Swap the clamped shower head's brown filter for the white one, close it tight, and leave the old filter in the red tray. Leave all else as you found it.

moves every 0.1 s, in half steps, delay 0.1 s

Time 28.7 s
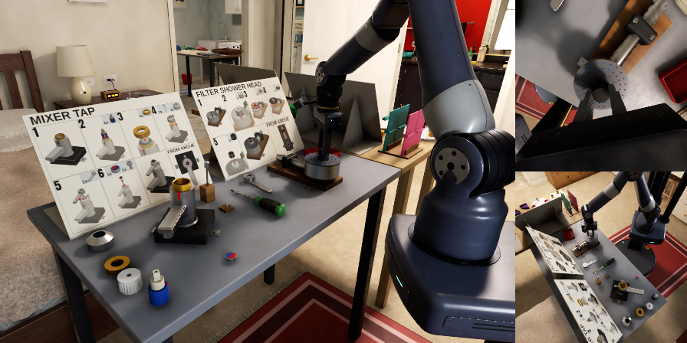C524 R550595500500600499473501596028e576483440

R500510500501386502500
R500512500501384502500
R502512499503386501500
R502510499503386501500
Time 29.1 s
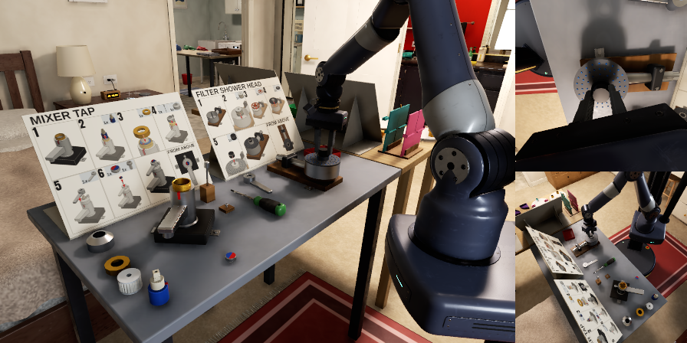C524 R550595500500600499409500541028e576483441

R502510499501386502500
R502510499500386500500
R502510499500386500500
R502510499501386502500
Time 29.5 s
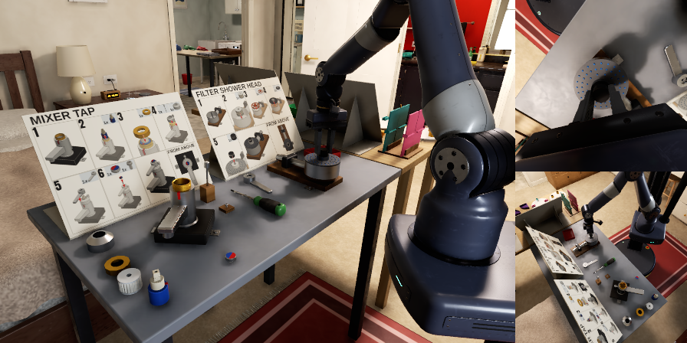C524 R550595500500600500410500457028e576483440

R502510499501388502500
R502510499502386499500
R503510501502386499500
R503510501502384499500
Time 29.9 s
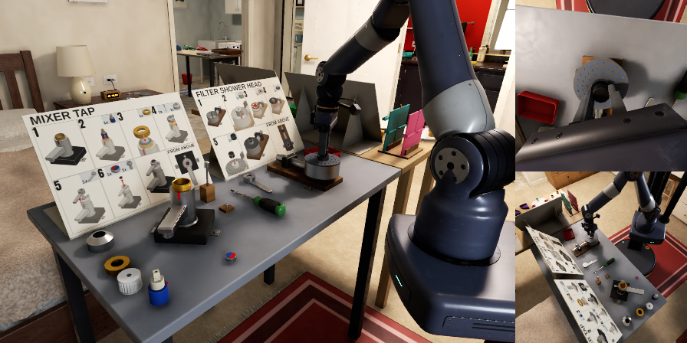C524 R550595500500600500474500403028e576483440

R503510501502386499500
R503510501502386499500
R503510501503386501500
R503512501503386501500
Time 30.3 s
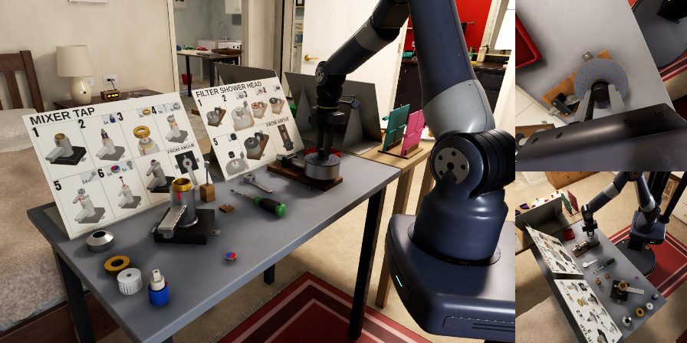C524 R550595499500600499557499418028e576483440

R503512501503386501500
R503512501503394501500
R503512501503434501500
R503512501503476501500
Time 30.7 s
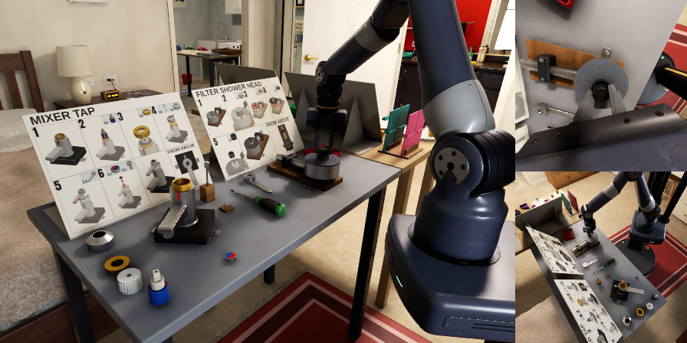C524 R550595499500600499598500482028e576483440

hold
hold
R503512501500502500515
R503512501500502500510
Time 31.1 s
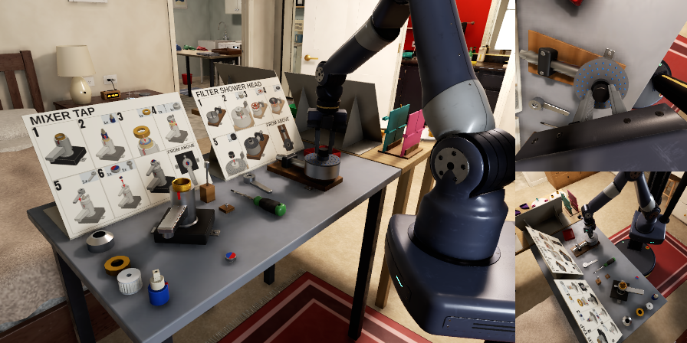C524 R550595499500600500599500487029e576483440

hold
R499510498
R499510498502508499500
R499510498500548500500
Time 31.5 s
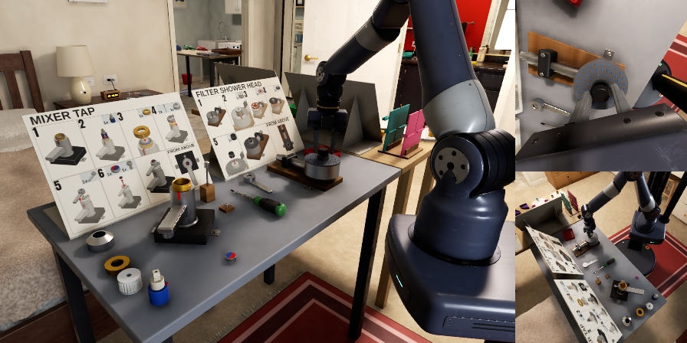C524 R550595500500600500599500486038e576483440

R500512500500590500500
R500512500500610500500
R499512498500612500500
R499510498500612500500
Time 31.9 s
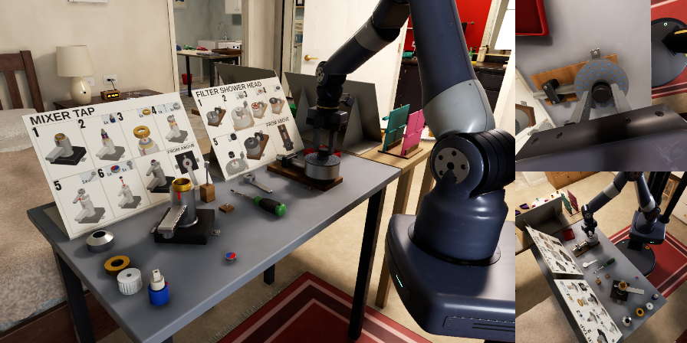C524 R550595500500600500560500420038e576483440

R502510499498612501500
R502512499498614501500
R500512500500614500500
R499512498500614500500
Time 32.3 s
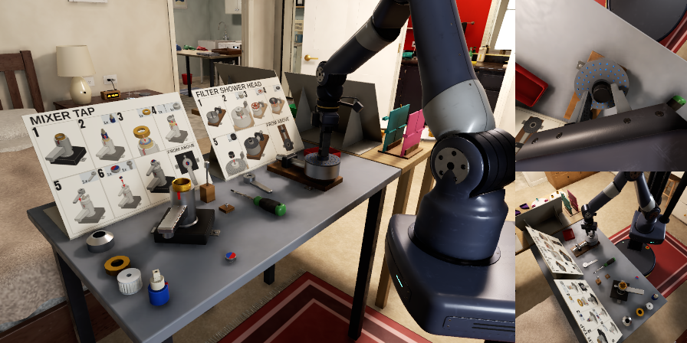C524 R550595500500600500478500402038e576483440

R499510498500612500500
R500510500498612501500
R500512500498614501500
R502512499500614500500
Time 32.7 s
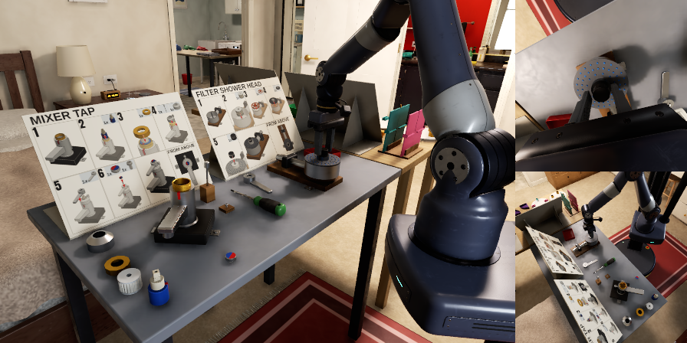C524 R550595500500600500417500444038e576483440

R502510499500614500500
R499510498500614500500
R500512500498612501500
R500512500498612501500
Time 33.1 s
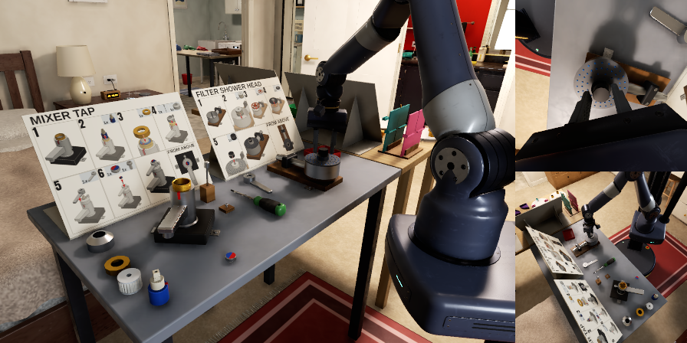C524 R550595500500600500407500537038e576483440

R502512499500614500500
R501510497500614500500
R499510498500616500500
R500512500500614500500
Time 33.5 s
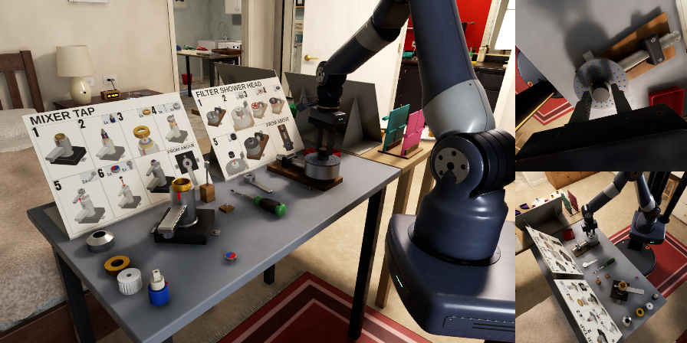C524 R550595500500600500458500591038e576483440

R500512500498614501500
R501510497498614501500
R501510497500604500500
R500512500500566500500
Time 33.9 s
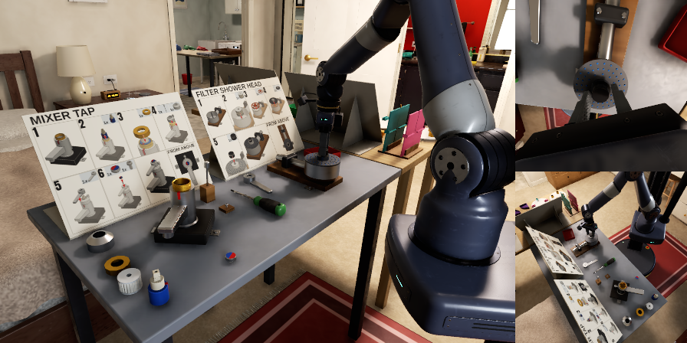C524 R550595500500600500541500591038e576483440

R500512500500524500500
hold
hold
R500510500500500500481
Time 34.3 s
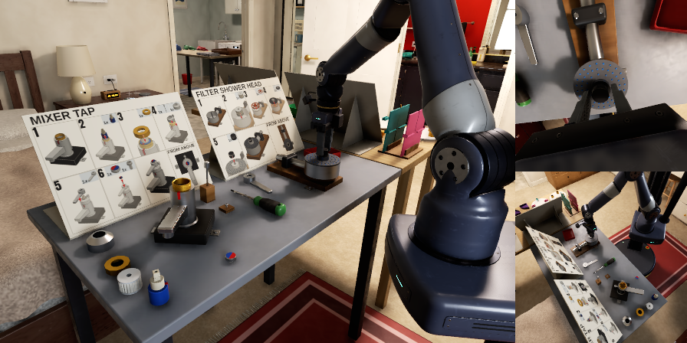C524 R550595500500600500558500581038e576483440

hold
hold
hold
R502512499500492500500
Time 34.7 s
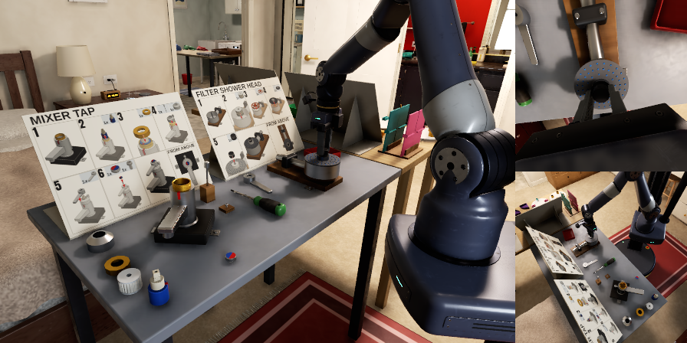C524 R550595500500600500558500581029e576483440

R502512499502450499500
R502512499502408499500
R503512501502390499500
R503512501502386499500
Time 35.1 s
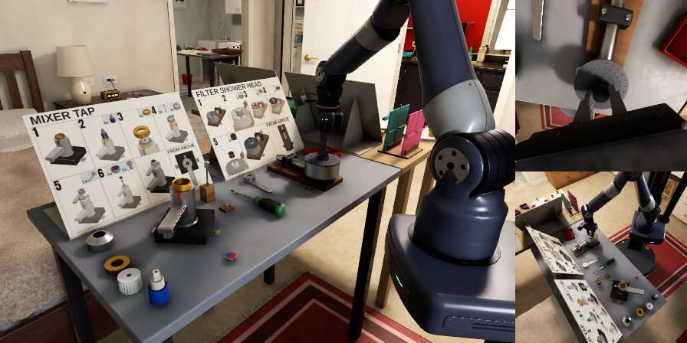C524 R550595499500600500505500600028e576483440

R503512501502386499500
R503512501503386501500
R503512501503386501500
R503512501503386501500
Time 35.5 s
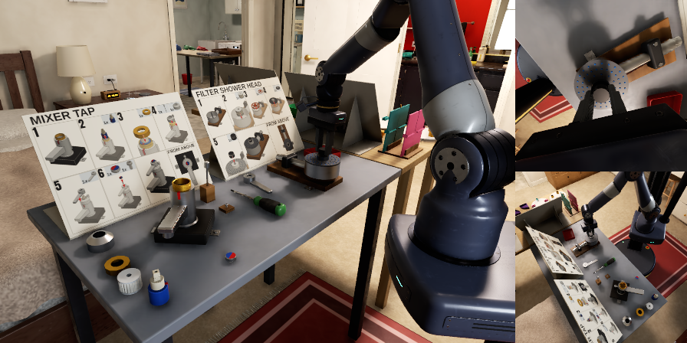C524 R550595499500600499434500576028e576483440

R503512501503386501500
R503512501503386501500
R503512501503386501500
R501512502503386501500
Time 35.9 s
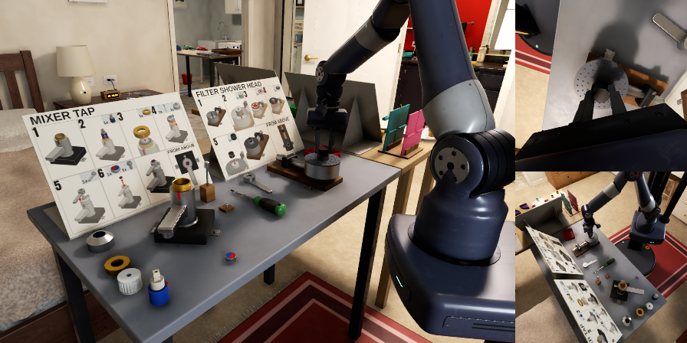C524 R550595499500600500400500499028e576483440

R501512502502388499500
R501512502502384499500
R501510502501386502500
R501510502503384501500
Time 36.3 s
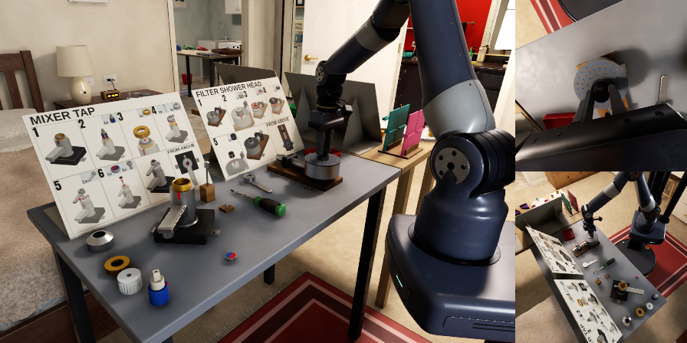C524 R550595499500600500436500423028e576483440

R503508501503386501500
R501508502502388499500
R503506501502386499500
R501506502503386501500
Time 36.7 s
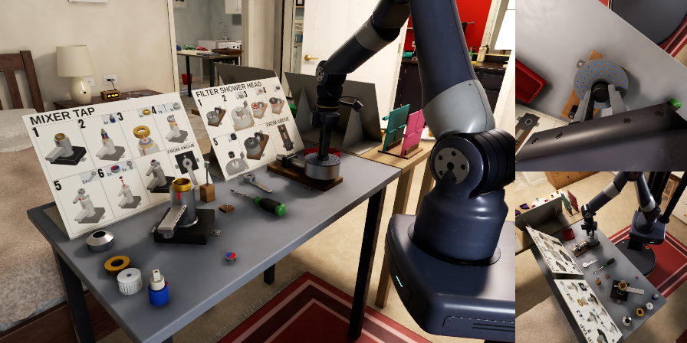C524 R550595500500600499517499401028e576483440

R500504500503386501500
R500504500503386501500
R502504499503386501500
R502510499502394499500
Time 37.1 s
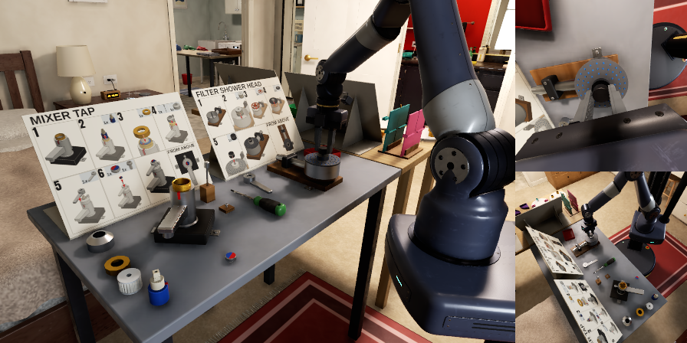C524 R550594500500600500586500449028e576483440

R500512500500434500500
R500512500500478500500
hold
hold
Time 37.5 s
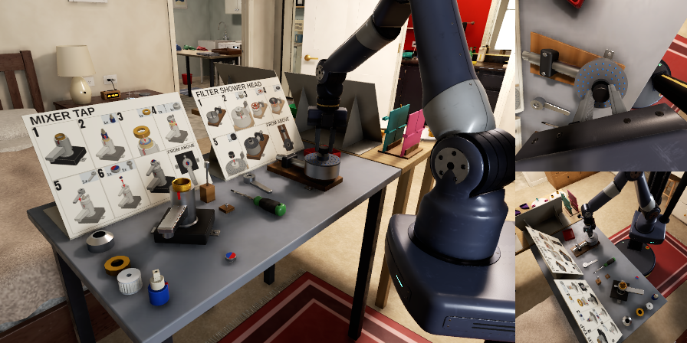C524 R550594500500600500599500487028e576483440

R499500498
R500488500500504500500
R504478505500520500500
R510474513500542500500
R514488524500566500500
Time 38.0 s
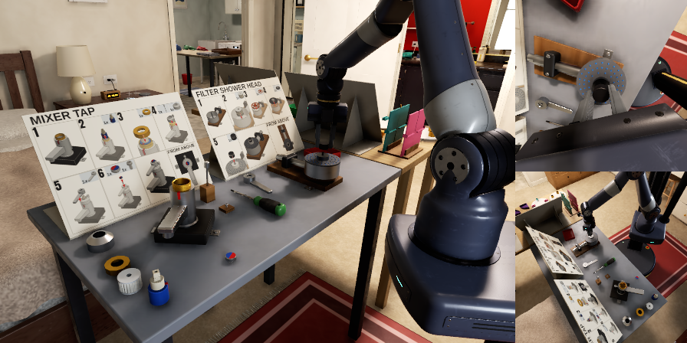C524 R550589500500600500598500480028e577481438

R517506530498584501500
R518516534498592501500
R518516534500594500500
R518516534500594500500
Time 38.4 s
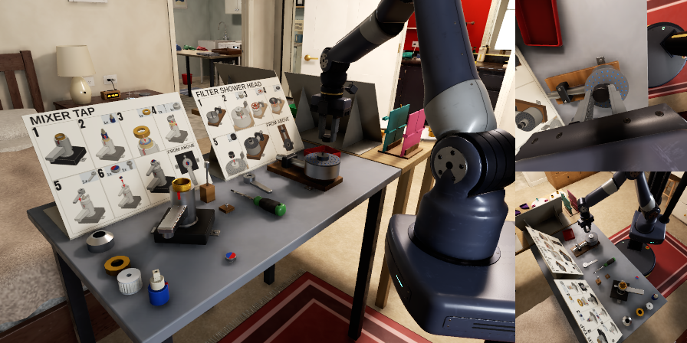C524 R554587507500600499570500429028e579483441

R518516534500594500500
R518516534499594498500
R518516534499594498500
R518514534500594500500
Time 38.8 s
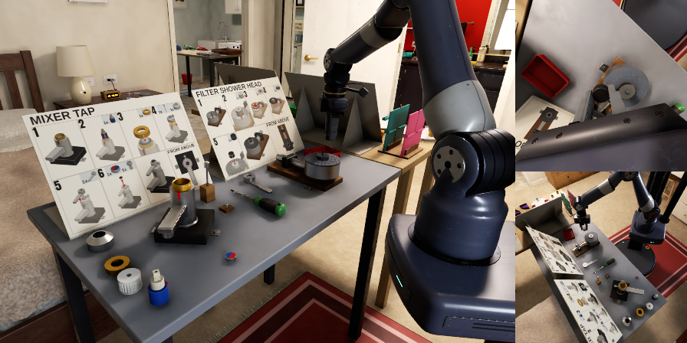C524 R558588514500600500505500400028e580486446

R517514532500594500500
R517516532500594500500
R517520532500594500500
R516526528500594500500
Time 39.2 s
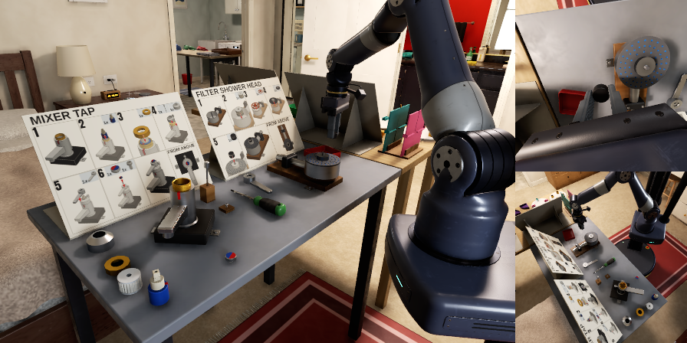C524 R561589522500600500438500422028e581489451

R512536523500596500500
R508552514500594500500
R505566507500594500500
R503578503500594500500
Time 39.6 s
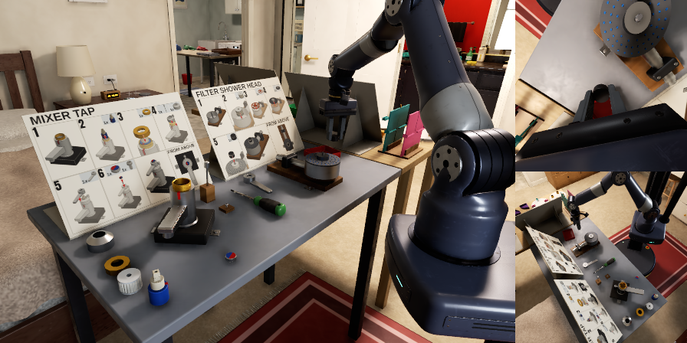C524 R564596527500600500400500491028e581495458

R501580502500592500500
R500576500500586500500
R499566498502572499500
R501552497502550499500
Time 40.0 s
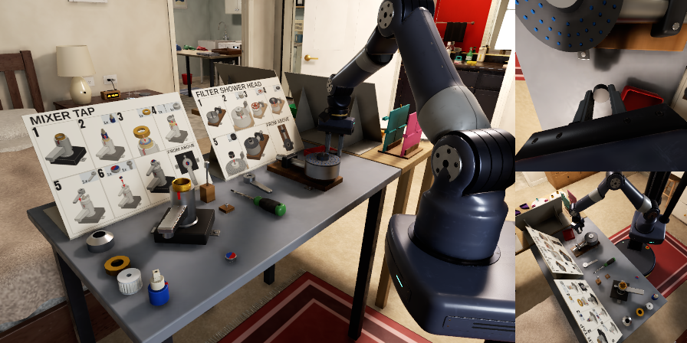C524 R564609528500600499412500548028e580500463

R499536498500528500500
R499530498500512500500
R499528498
R501528497
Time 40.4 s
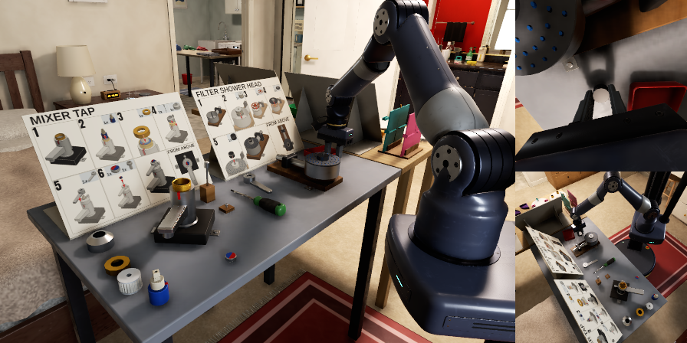C524 R564616528500600500428500569028e579504465

R502526499501500502500
hold
R499514498
hold
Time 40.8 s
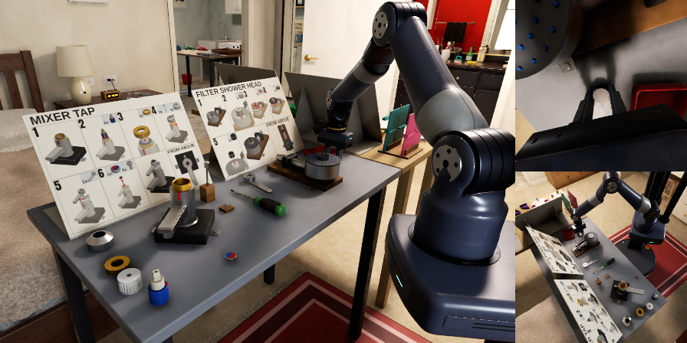C524 R565619528500600500428500569028e579505466

hold
R499514498500500500526
R499512498
hold
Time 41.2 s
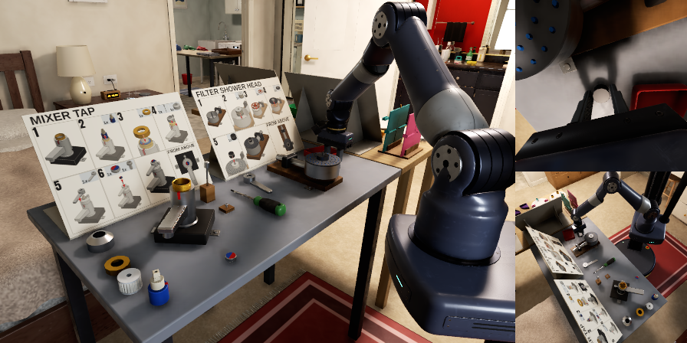C524 R564619528500600500428500569037e579505466

hold
hold
hold
R502502499
R501486497500496500500
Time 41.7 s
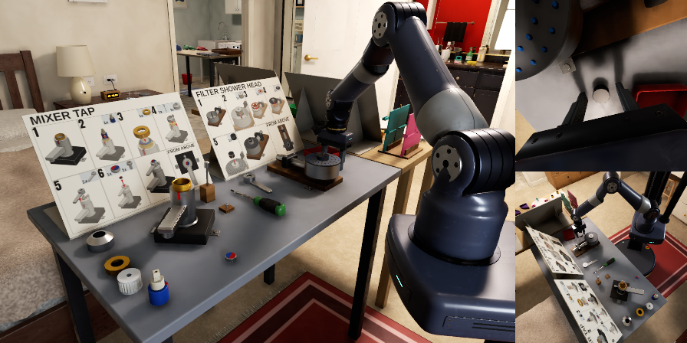C524 R564619528500600500428500569054e579505466

R499466498500490500500
R499444498500484500500
R499430498500480500500
R500422496500478500500
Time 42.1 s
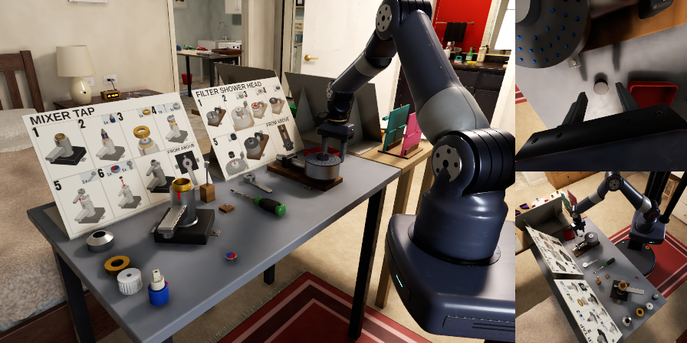C524 R564610528500600500423500564054e580500462

R492426481500466500500
R480434461500448500500
R468454437499432498500
R460482419499418498500
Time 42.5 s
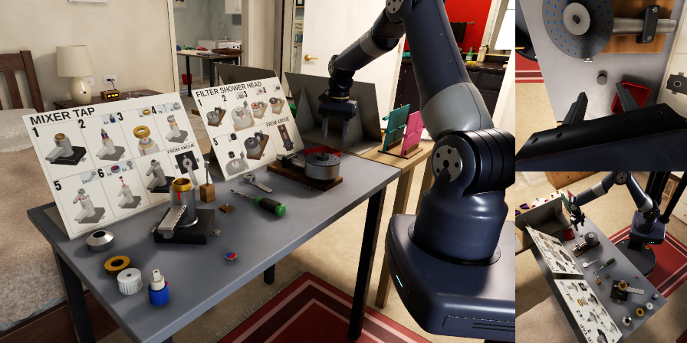C524 R562591524500600500409499541054e581491453

R456502412500414500500
R456510414500418500500
R465524430500434500500
R478548457498460501500
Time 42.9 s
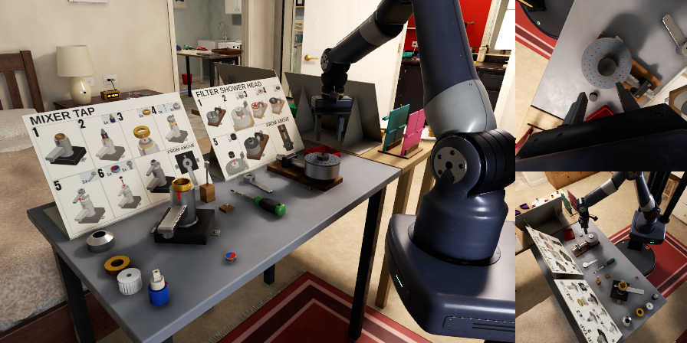C524 R553587506500600501402500479054e578482440

R490558480498480501500
R497550493
R499538498
R500532500
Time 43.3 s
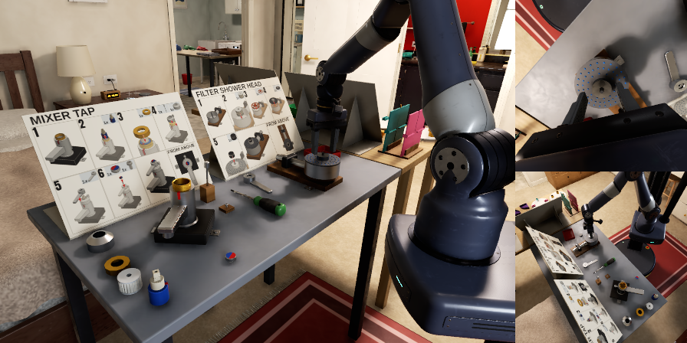C524 R550595500500600500408500460054e576483440

R500524500
hold
hold
hold
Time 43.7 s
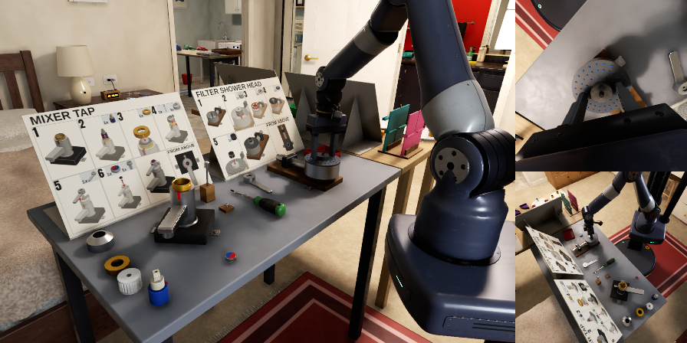C524 R550599500500600500408500460054e575484442

R500512500
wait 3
R501512497500500500473
hold
hold
R500510500
hold
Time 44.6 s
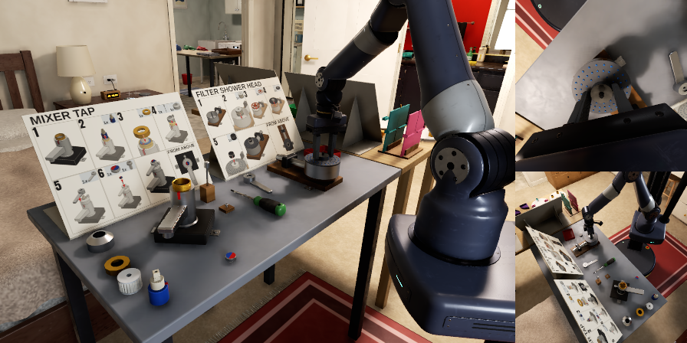C524 R550599500500600500408500460037e575484442

hold
R500502500
R502488499
R502476499
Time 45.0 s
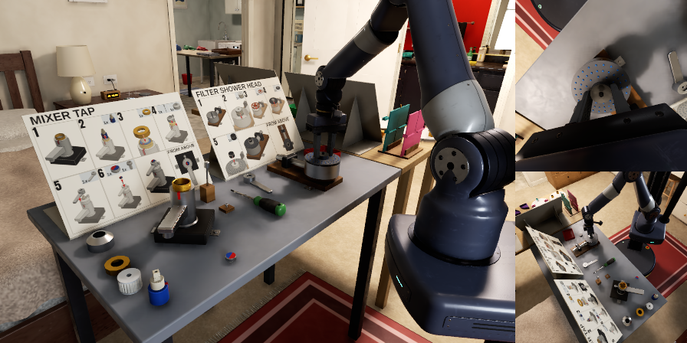C524 R550597500500600500408500460036e575484442

R500468500
R495468487500498500500
R484470466500494500500
R469482439500488500500
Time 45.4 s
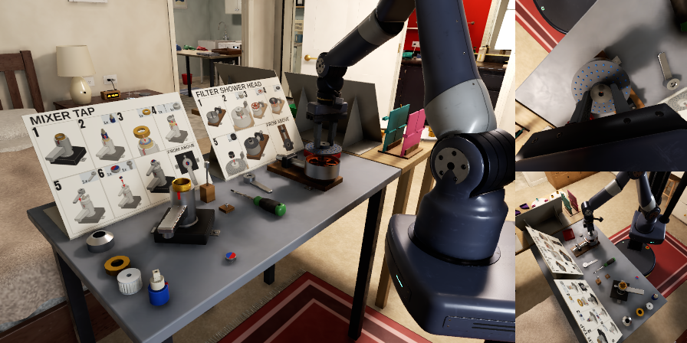C524 R549588498500600500409500459036e577481437

R453502411500482500500
R445524397500480500500
R444536395500480500500
R455554415498480501500
